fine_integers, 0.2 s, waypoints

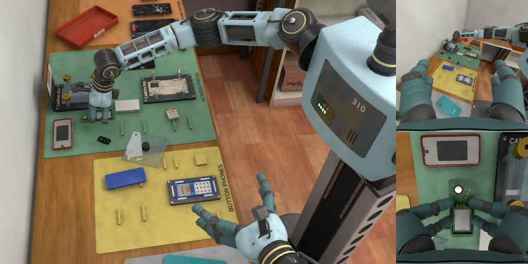R 559 -530 49, 26 -9 -96, -30 -95 1, 20, tips 19 -19 107, 19 17 107, -19 24 109, -19 -24 109. L 468 98 406, -4 -96 -28, -99 1 13, 112, tips 19 66 131, 19 -66 131, -19 -66 131, -19 66 131. Base. Camera 745 418 1087, -33 -55 -76, -88 46 5
55886,-52985,4877,30267,-4690,4240,2043,1858,-1926,10717,1857,1737,10657,-1857,2403,10949,-1857,-2385,10929,46790,9779,40597,14551,-13249,9447,11170,1858,6612,13103,1857,-6614,13101,-1857,-6614,13101,-1857,6615,13100,0,0,0

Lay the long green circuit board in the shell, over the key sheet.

54081,-49281,8071,30310,-4702,4198,2026,1858,-1964,10708,1857,1779,10611,-1857,1720,10648,-1857,-1785,10629,46772,9791,40600,14547,-13239,9458,11170,1858,6612,13103,1857,-6616,13100,-1857,-6616,13100,-1857,6616,13100,3,19,-2
